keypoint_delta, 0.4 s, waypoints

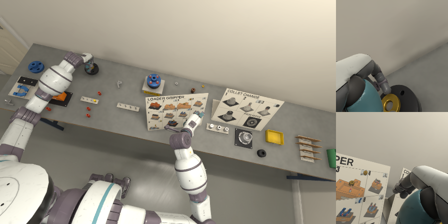R 253 923 291, 23 94 26, 63 -35 69, 119, tips 21 -14 152, 30 130 154, 6 130 155. L -491 1104 780, -5 100 1, -5 1 -100, 22, tips 24 -28 134, 25 -86 136, 9 -55 79. Base. Camera 1169, 10 93 35, 99 -11 0

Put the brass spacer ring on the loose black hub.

R500500500t500500500i500500500m500500500 L500506500501500515499500485t500489496i502513495m500500500 B500500500
